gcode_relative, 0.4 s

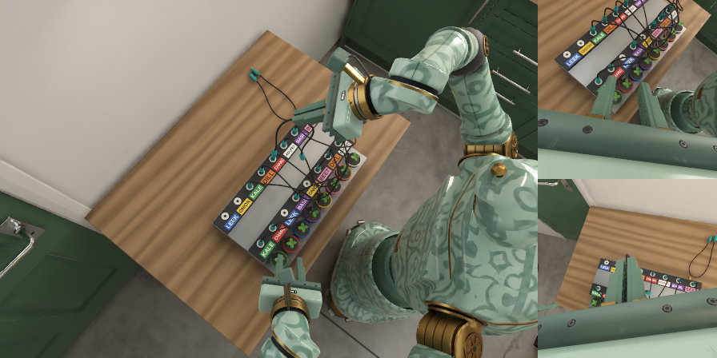R 562 -6 462, 68 12 -72, 19 -98 1, 2. L 473 228 285, 19 -68 -70, -96 -27 -1, 30. Base. Camera 522 321 1030, 8 -32 -95, -92 -38 5

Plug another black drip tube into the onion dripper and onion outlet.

T1 G91 G1 X-53.9 Y78.1 Z4.8 A0.1 B-0.2 C4.3 S3.8
